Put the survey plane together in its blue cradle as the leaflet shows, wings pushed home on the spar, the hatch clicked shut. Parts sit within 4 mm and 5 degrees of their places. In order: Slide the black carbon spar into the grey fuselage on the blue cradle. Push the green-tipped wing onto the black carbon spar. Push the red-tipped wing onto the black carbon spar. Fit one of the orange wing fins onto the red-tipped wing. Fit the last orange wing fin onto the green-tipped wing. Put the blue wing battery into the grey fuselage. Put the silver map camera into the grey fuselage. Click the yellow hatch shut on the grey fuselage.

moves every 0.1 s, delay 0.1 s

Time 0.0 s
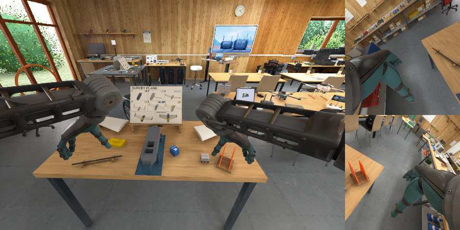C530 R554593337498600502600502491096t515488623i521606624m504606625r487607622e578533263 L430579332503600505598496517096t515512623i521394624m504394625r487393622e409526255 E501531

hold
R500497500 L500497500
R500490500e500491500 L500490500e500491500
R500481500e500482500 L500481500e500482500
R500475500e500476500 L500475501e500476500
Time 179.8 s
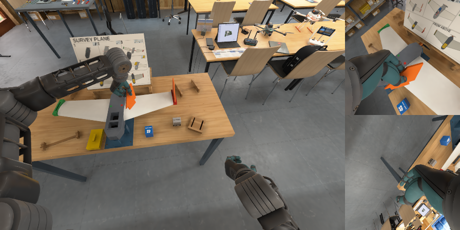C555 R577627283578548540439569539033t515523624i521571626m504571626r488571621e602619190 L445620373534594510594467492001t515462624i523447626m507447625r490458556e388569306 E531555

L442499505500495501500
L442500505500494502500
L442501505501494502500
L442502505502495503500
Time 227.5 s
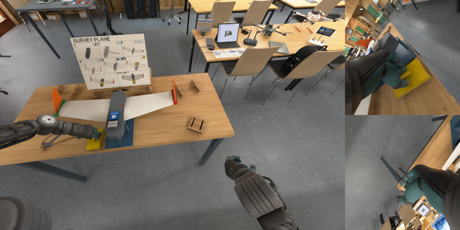C555 R577627283578547540439569539033t515523624i521571626m504571626r488571621e602619190 L392667334498598518401499489023t515472624i524434626m506434625r490460566e356563257 E531555

Lt500495500i500506500m500505500
Lt500498500i500506500m500505500
Lt500501500i500506500m500505500
Li500506500m500505500
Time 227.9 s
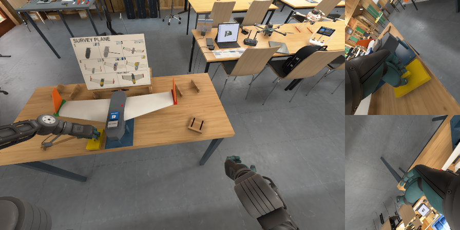C555 R577627283578547540439569539033t515523624i521571626m504571626r488571621e602619190 L392667334498598518401499489013t515469625i524441626m506441625r490460566e356563257 E531555

Li500507500m500505500
Li500501500m500506500
Lt500493499i499503499m500502499
Lt501484496i498506497m500504497r500499498
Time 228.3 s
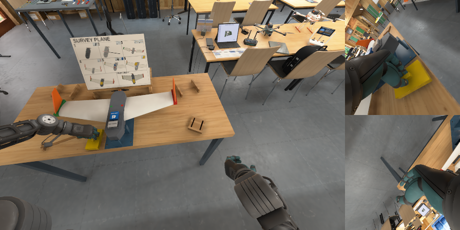C555 R577627283578547540439569539033t515523624i521571626m504571626r488571621e602619190 L392667334498598518401499489012t515472625i524446626m506446626r490460566e356563257 E531555

Lt502476492i497511496m499508495r500500497
Lt503475491i497512495m499510494r500500497
Lt503475491i497513495m499511494r500500497
Lr500500497
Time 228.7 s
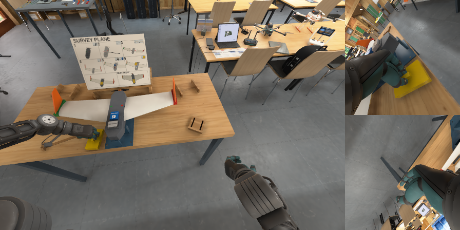C555 R577627283578547540439569539033t515523624i521571626m504571626r488571621e602619190 L392667333498598518401499489009t514469624i523446626m506445625r490460562e356563257 E531555

Lr500500497
Lr500499497
L500499500
L500493500
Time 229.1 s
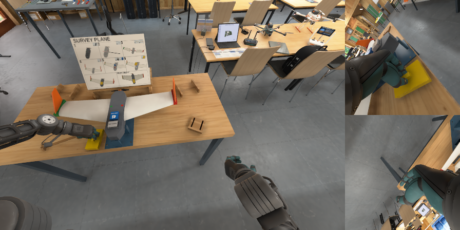C555 R577627283578547540439569539033t515523624i521571626m504571626r488571621e602619190 L392667333498598518401499489008t514469625i523446626m506445625r490459559e356563257 E531555

L501485500500501500500r500499498
L502473498501504501500
L505464495501508502500
L509457492501513503500r500499499
